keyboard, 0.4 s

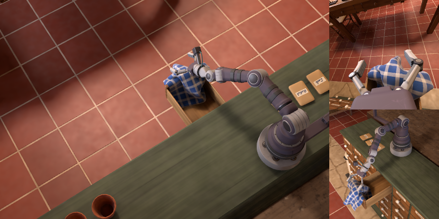R 16 1530 912, -61 50 62, 71 0 70, 86. Camera 2452, -3 91 42, 100 3 0

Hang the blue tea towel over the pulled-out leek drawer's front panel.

> d24 r60 s24 k2 l3 z6
